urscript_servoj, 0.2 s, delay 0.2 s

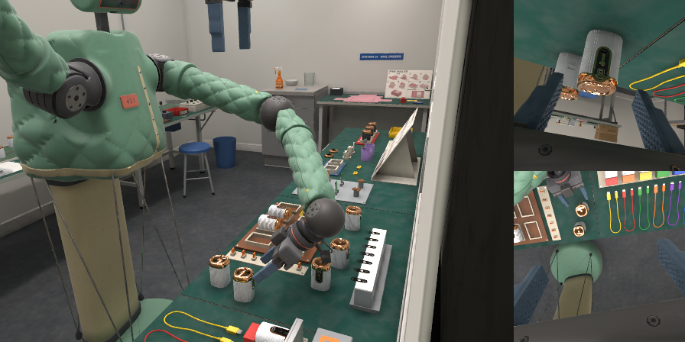R joints -19 132 31 105 129 -85 32, 675 -401 615, 0 0 -100, 0 -100 0, 110. L joints 78 -8 -103 55 -52 91 -115, 686 -310 92, -70 -8 -71, 11 -99 0, 70. Torso joints 738. Camera 958 -1064 624, -33 89 -33, 94 33 -3
servoj([-0.3305, 2.3009, 0.5386, 1.8389, 2.2489, -1.4792, 0.5577]) # right
rq_move(0) # right
servoj([1.3624, -0.1425, -1.8036, 0.9598, -0.8995, 1.5858, -2.0054]) # left
rq_move(92) # left
set_torso([0.738])

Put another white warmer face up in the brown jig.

servoj([-0.3298, 2.3000, 0.5386, 1.8372, 2.2493, -1.4808, 0.5560]) # right
servoj([1.3529, -0.1460, -1.8073, 0.9544, -0.9058, 1.5815, -2.0126]) # left
set_torso([0.737])
